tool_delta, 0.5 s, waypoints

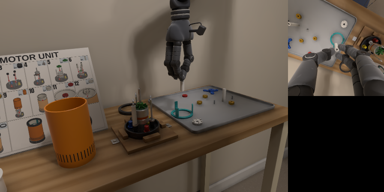R 120 150 654, 1 100 0, -71 1 -70, 2, tips 0 -13 177, 15 15 178, -15 9 178. Base. Camera 307, -2 32 95, 100 7 0

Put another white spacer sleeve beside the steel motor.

R445673447499500569498t500503499i500496499m500501500 B500500500
